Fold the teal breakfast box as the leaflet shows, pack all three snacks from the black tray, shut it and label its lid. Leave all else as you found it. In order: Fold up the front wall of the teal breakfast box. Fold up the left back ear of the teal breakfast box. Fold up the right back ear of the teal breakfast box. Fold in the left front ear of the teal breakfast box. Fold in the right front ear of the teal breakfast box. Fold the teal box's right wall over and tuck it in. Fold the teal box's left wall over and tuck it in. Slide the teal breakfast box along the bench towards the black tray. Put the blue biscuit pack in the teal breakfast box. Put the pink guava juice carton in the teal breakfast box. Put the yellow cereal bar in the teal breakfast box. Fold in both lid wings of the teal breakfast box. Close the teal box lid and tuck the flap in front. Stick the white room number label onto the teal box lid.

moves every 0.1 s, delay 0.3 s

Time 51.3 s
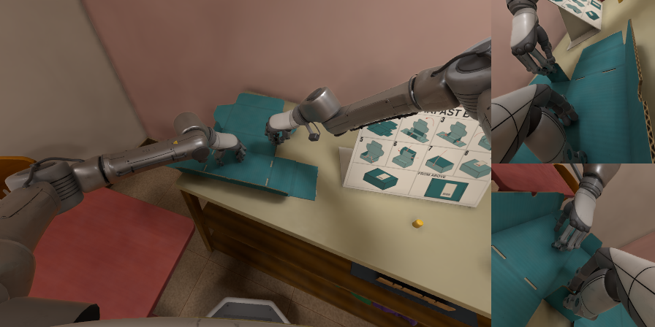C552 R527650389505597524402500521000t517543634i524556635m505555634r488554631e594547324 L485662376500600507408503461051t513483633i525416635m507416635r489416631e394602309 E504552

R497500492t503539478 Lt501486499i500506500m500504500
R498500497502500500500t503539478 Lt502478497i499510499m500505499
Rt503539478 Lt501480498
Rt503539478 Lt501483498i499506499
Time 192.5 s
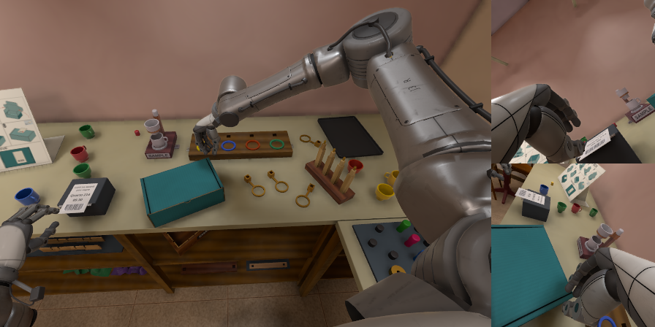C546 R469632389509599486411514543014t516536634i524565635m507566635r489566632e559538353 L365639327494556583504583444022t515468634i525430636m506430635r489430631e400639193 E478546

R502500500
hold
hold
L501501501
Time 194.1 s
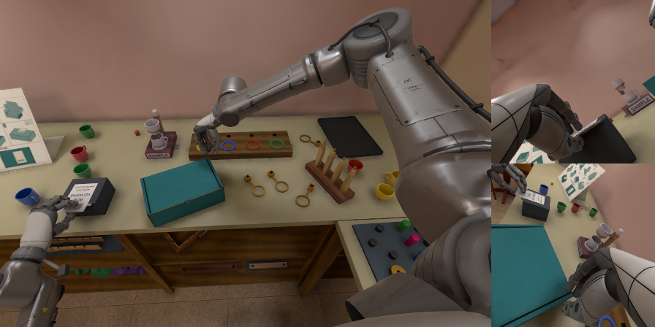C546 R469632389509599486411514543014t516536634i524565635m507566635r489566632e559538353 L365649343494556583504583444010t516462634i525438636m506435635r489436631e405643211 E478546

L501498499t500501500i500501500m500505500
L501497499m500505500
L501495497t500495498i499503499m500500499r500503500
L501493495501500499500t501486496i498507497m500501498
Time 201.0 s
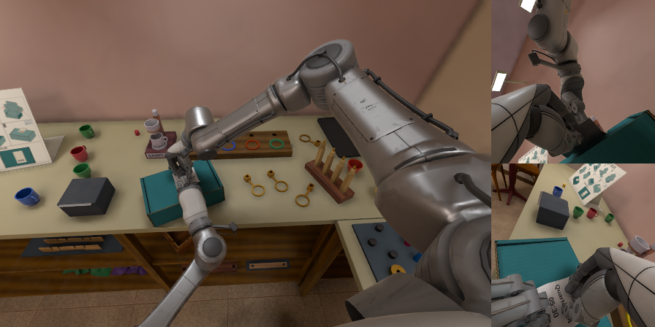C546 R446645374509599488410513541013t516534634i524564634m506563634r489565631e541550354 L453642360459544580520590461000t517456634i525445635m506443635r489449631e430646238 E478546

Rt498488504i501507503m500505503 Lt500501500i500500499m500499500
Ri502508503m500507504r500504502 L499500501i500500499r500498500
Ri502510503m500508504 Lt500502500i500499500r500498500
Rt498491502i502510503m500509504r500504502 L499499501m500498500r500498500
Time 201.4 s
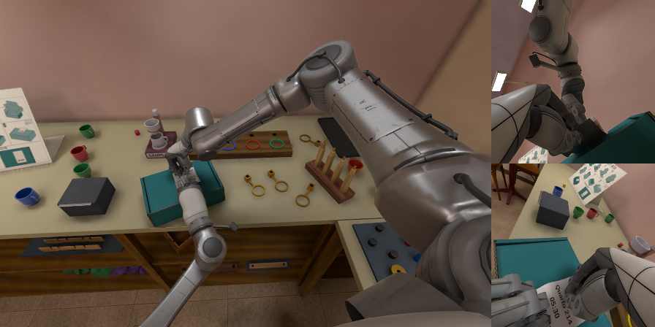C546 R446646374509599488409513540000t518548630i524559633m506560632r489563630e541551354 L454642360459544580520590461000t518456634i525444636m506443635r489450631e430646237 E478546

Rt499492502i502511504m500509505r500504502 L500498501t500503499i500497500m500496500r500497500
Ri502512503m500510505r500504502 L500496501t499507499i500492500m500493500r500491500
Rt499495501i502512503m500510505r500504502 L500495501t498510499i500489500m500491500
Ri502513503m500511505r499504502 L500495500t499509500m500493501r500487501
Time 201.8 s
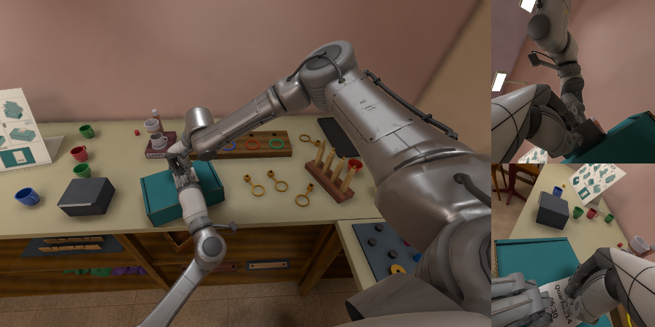C546 R446645374508599488409512541006t517539634i524561634m506562633r489565630e541551355 L453642360459544580520590461000t517459634i525443635m506442635r489447631e430646238 E478546

Ri502513503 L501495499t499506500r500490501
Rm501512506r499505502 L501496496
Ri502513504m501513506r500505502 L502497494
Rt500498501 L502498493t501497500
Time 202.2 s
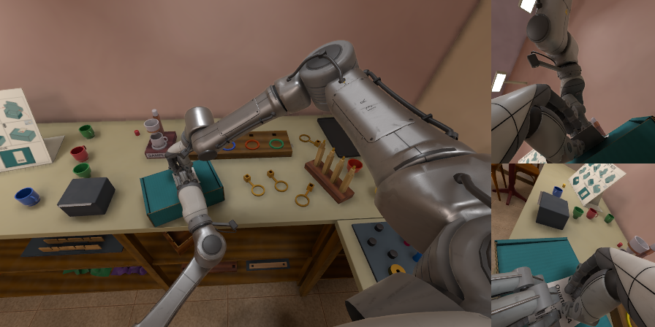C546 R446645374508599488409512541012t516534634i525563634m506562634r489565631e541551355 L453640361459544580520590461021t515470634i525433635m506433635r489438631e430645239 E478546

Ri502513504m501514506 L502498492t501495500
Ri502514503m501515506r500504501 L502498493t501494499
Rt500498500m501515505 L502498494t501493499
Ri501515502m501515505 Lt501493498
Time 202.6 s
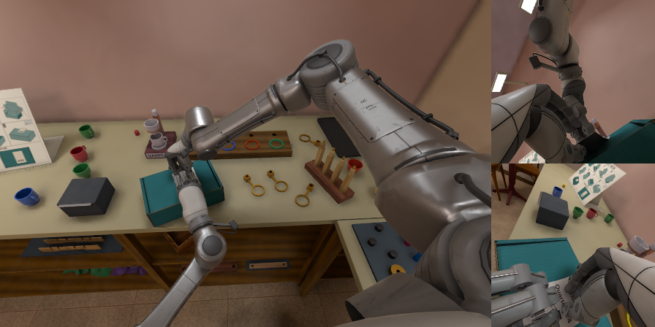C546 R446645374508599488410513541012t516534634i525564635m506563634r488566632e541550354 L454640360459543580520590462027t514475635i525432635m506432635r489431632e430646238 E478546

Rt500498500m501516505 Lt501493498
Lt501493498
R499500499500500500500t500499500m501517505r500502500 L499500500500500500500
L499500500
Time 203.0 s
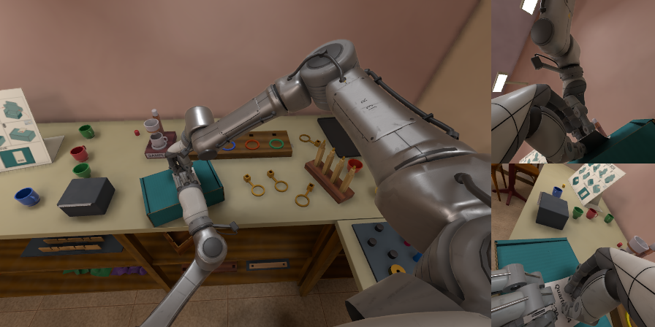C546 R446645374508599488410513541013t516535634i525564635m506563635r489567632e541550355 L454640359459543580520590462024t515472635i525432635m506432635r489431632e430646237 E478546

Rm500513504r500499499 Lt501497499
R501503499t500501500i501501500r500497499 Lt500499500
Ri500499500m500509503
Ri500497500m500508503 Lt500500501
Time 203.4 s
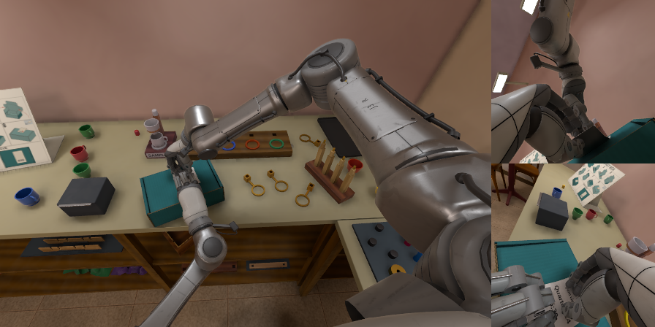C546 R446644374508599488410512541022t516534634i526575637m507570636r488569632e542550354 L454640359459543580520590462018t516466633i525432635m506432635r489431632e430646237 E478546

R502508499499500499500t500501500i500495499m500507503 L501499498t500501501
R504516499498500498500i500494499m500506503 L503499496499500500500t500502501
R505518499i499493499 L503499495t500502500
R506517498498501497500i499494499m500507504
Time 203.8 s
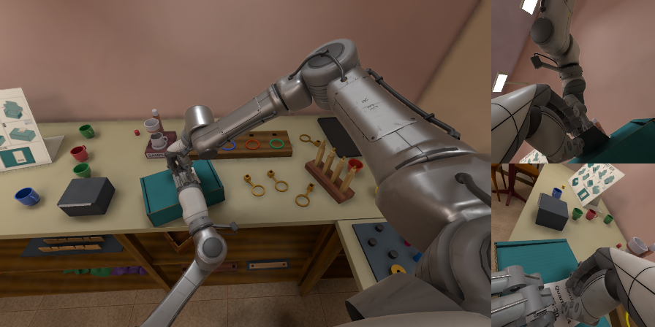C546 R446644374508599488409512541022t516534634i526575637m507570636r489567631e542550354 L454640359459543580520590462017t516465633i525432635m506432635r489431632e430646237 E478546

Ri499494499
Ri499494499 L501498497
Ri499495499 L502498497
hold
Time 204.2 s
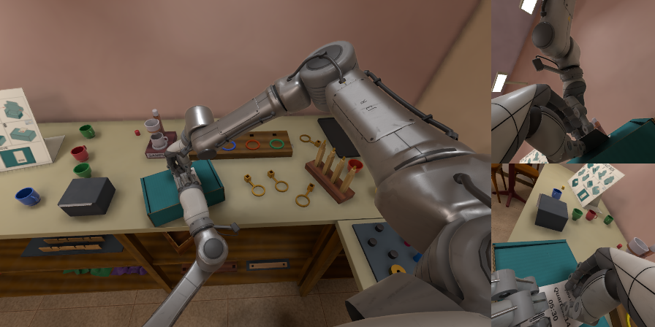C546 R445645375507599487409512541016t516535634i526569636m506566635r489567631e542551355 L455640358459544580520590461021t515469635i525432635m506432635r489431632e431646236 E478546

L502498497
hold
Ri500501500m500510506
Ri500502501 Lt500499500
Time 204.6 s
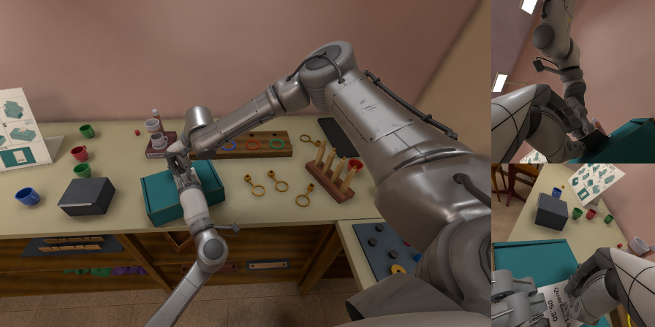C546 R445645375508599488410512541013t516535634i525563635m507566634r489567631e542551355 L455640358459544580520590461022t515470635i525432635m506432635r489431632e431646236 E478546

Rm500509507
Ri500502501
hold
Ri501503500
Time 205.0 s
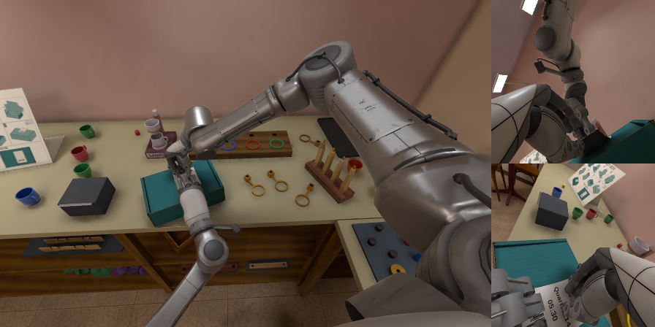C546 R445645375508599488409512541013t516535634i525564635m507566634r489567631e541551355 L455639357459544580520590461020t516468634i525432635m506432635r489431632e431646236 E478546

hold
Ri501503500 L501501502
hold
L501500501
Rm500509507
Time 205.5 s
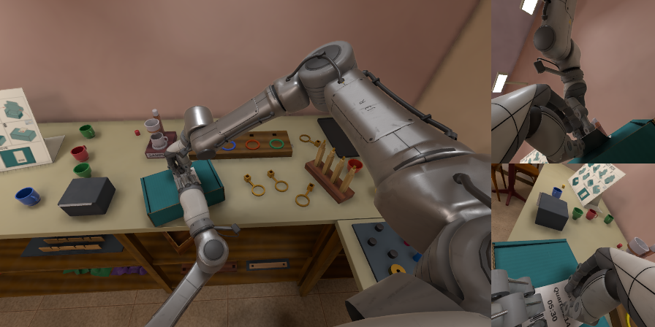C546 R445645375508599488409512541014t516535634i525565635m507566634r489567631e541551355 L455639357459544580520590461020t516467634i525432635m506432635r489431632e431646236 E478546

hold
Ri500501501 L501500500
Ri499499501 L501500499
Ri499499500 L502500497
L503500495
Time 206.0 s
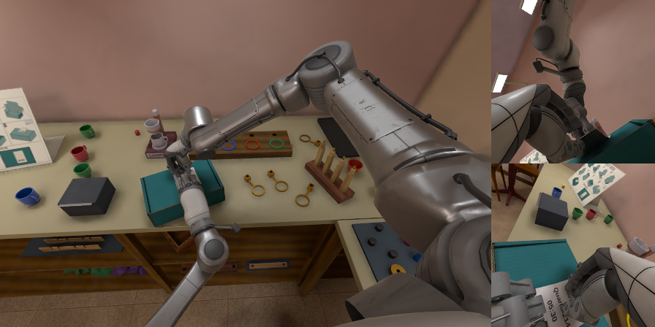C546 R445645375508599488409512541014t516535634i525567635m507565635r489567631e541551355 L455640358459544580520590461020t516467634i525432635m506432635r489431632e431646236 E478546

Rm500510506 L503500494
L504499491
Rm500511506 L506498487
L509496480
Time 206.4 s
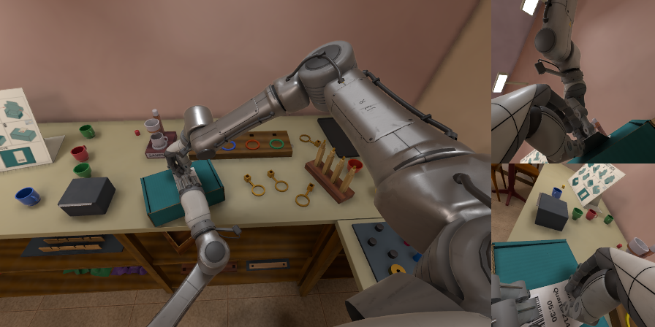C546 R445645375508599488409512541014t516535634i524566635m506565635r489567631e541551355 L456639356459544580520590461020t516467634i525432635m506432635r489431632e432647235 E478546

R508513498 L507495477499500499500t500503500i500497500m501497500r500498500
R508504497 L496491482496502499500t499506500i500494500m500494500r500494500
R509495494 L484488489494503498500t499509500i500491500m500491500r500491500
R511493487 L479487491494503498500t498510500i500489500m500489500r500489500
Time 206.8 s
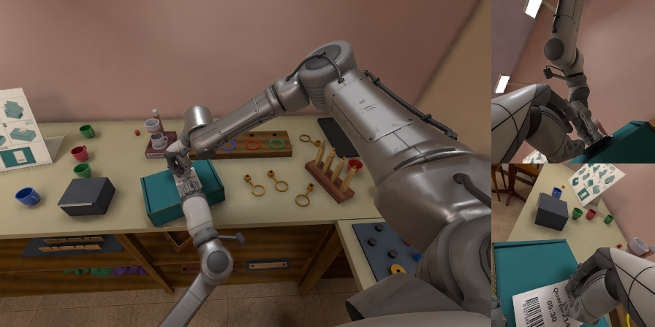C546 R445645375508599488409512541014t516535634i524566635m506565635r489567631e541551355 L459638349459544580520590461020t516467634i525431635m506431635r489431632e433648230 E478546

R511494480m500503501 L478487490494503498500t498511500i500489500m500489500r500489500e484499489
R509499479m500499499 L478485489494503498500t498511500i500489500m500489500r500489500e479497493
R507505485m500493496 L479486489493503498500e481496494
R503512492m500492496 L478487491493503498500
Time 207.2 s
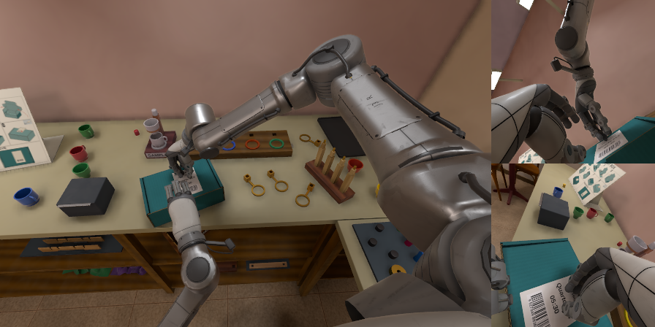C546 R448642372509599487410514541019t516535634i524566635m506575641r489567631e544548354 L454634343463551578521586453037t514476634i525422635m506422636r489422632e430649221 E478546

R501514497m500493496 L478487491493503499500
R501510499m500497498 L478487491494503499500
R503506498 L479487491494503498500
R503498498e499495500 L479487491493503498500
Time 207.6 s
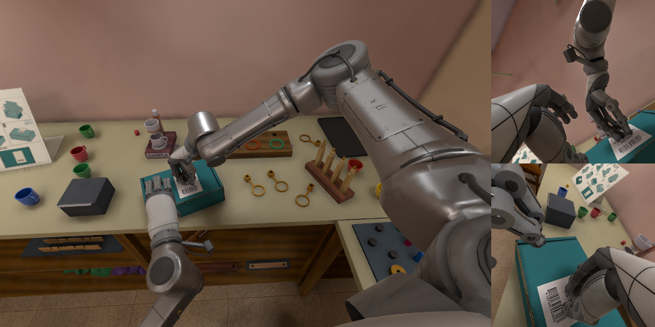C546 R451644366510599486410514541015t516535634i524566635m506569637r489567631e548551355 L444629340469560573521580443058t513486634i525412635m506412636r489411632e422648218 E478546

R505492494i501501501m500501502e502491501 L479487491493503498500
R507489485m500501501e509493500 L479486491493503498500
R510491478e512497500 L481487491494502499500
R510499480e509503501 L490492494497501499500
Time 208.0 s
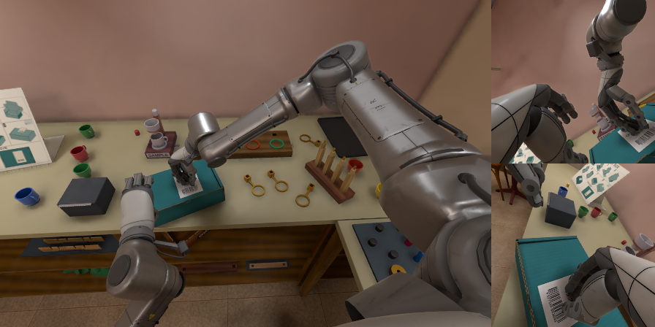C546 R451644366510599486410515541014t516535634i524566635m506565635r489567631e548551354 L434623335475569568519572433059t512487634i525412635m506412636r489411632e414646216 E478546

R507506486e504508500
R504512493e500512500
R501513498e497510500
R500508499
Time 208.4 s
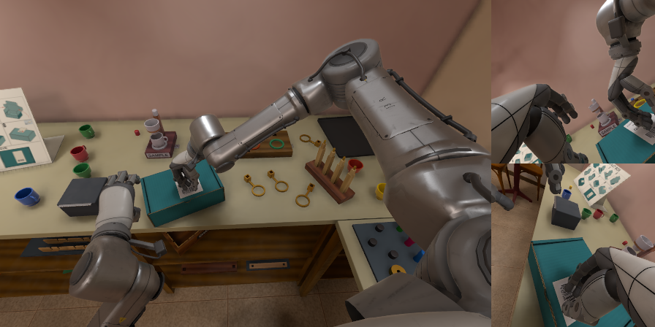C546 R455643358510599486410515541014t516535634i525566636m506566635r489567631e553550355 L428619333479574563519567428059t512487634i525412635m506411636r489411632e405643217 E478546

R502502498i500502500
R502489498m500503502
R502479497i500502500m500503502
R501483498m500501500
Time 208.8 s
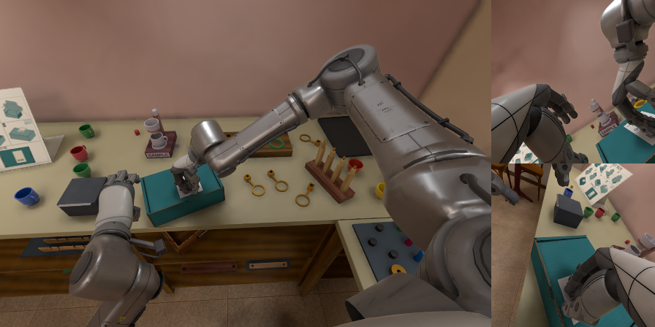C546 R455645358509599486410514541012t516535634i525564635m506564634r489567631e553552355 L428619333479574563519567428059t512487634i525412635m506411636r489411632e405643217 E478546

R500493498500500500500
Ri500499500m500499499
hold
R501500499
